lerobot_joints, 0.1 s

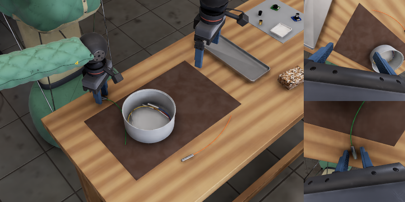R joints 94 49 -102 132 85 -81 55, 560 -143 14, 0 0 -100, 47 -88 0, 31. L joints 103 41 -95 106 100 -90 86, 749 132 178, 0 0 -100, 36 -93 0, 110. Torso joints 462. Camera 1296 -509 922, -51 40 -76, 63 77 -2
{"right_j1.pos": 93.5, "right_j2.pos": 49.1, "right_j3.pos": -102.2, "right_j4.pos": 131.7, "right_j5.pos": 84.7, "right_j6.pos": -81.3, "right_j7.pos": 54.8, "right_grip.pos": 28, "left_j1.pos": 103.1, "left_j2.pos": 40.8, "left_j3.pos": -95.5, "left_j4.pos": 106.1, "left_j5.pos": 100.0, "left_j6.pos": -90.1, "left_j7.pos": 85.7, "left_grip.pos": 100, "t1.pos": 462.3}

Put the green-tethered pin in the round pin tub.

{"right_j1.pos": 93.4, "right_j2.pos": 49.0, "right_j3.pos": -102.7, "right_j4.pos": 131.7, "right_j5.pos": 84.1, "right_j6.pos": -80.8, "right_j7.pos": 54.9, "right_grip.pos": 28, "left_j1.pos": 103.0, "left_j2.pos": 40.8, "left_j3.pos": -95.5, "left_j4.pos": 106.1, "left_j5.pos": 100.0, "left_j6.pos": -90.1, "left_j7.pos": 85.7, "left_grip.pos": 100, "t1.pos": 463.3}
